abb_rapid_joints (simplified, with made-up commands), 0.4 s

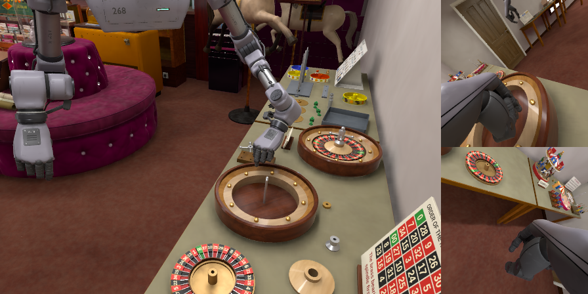R joints -30 11 138 0 -90 0, 242 -332 230, -32 -20 -93, 94 4 -33, 10, tips 15 29 124, 22 64 126, 5 44 74, -11 40 66, -27 38 59. L joints -27 37 105 80 -57 -78, 265 316 97, 5 -14 -99, -38 91 -15, 0, tips 21 -44 80, 20 -48 125, 5 -43 74, -11 -40 67, -27 -38 59. Torso joints 658. Base. Camera 996 -174 686, -78 36 -51, 41 91 2
T_ROB_R: MoveAbsJ [-29.6,11.5,137.9,-0.4,-90.3,-0.3], v10, fine, tool0;
T_ROB_R: g_MoveTo 9.8;
T_ROB_R: Set_thumb [15.2,29.0,124.4];
T_ROB_R: Set_index [22.0,64.0,126.1];
T_ROB_R: Set_middle [5.0,43.7,73.9];
T_ROB_R: Set_ring [-11.3,40.1,65.7];
T_ROB_R: Set_little [-27.1,37.8,59.4];
T_ROB_L: MoveAbsJ [-26.9,36.9,104.6,80.2,-57.2,-78.2], v10, fine, tool0;
T_ROB_L: g_MoveTo 0.0;
T_ROB_L: Set_thumb [21.0,-44.2,80.4];
T_ROB_L: Set_index [20.5,-48.0,124.9];
T_ROB_L: Set_middle [5.0,-43.4,74.5];
T_ROB_L: Set_ring [-11.3,-39.8,66.6];
T_ROB_L: Set_little [-27.0,-37.6,59.5];
Set_torso [658.2];
Set_base [0.0,0.0,0.0];

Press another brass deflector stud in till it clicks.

T_ROB_R: MoveAbsJ [-29.6,11.5,137.8,-0.4,-90.3,-0.3], v10, fine, tool0;
T_ROB_L: MoveAbsJ [-26.6,42.5,97.9,88.4,-47.1,-76.6], v200, fine, tool0;
T_ROB_L: Set_thumb [20.6,-43.8,80.0];
T_ROB_L: Set_index [20.4,-47.2,124.9];
T_ROB_L: Set_middle [5.0,-43.4,74.4];
T_ROB_L: Set_ring [-11.1,-39.8,66.5];
T_ROB_L: Set_little [-27.0,-37.7,59.2];
Set_base [-0.1,0.1,0.0];
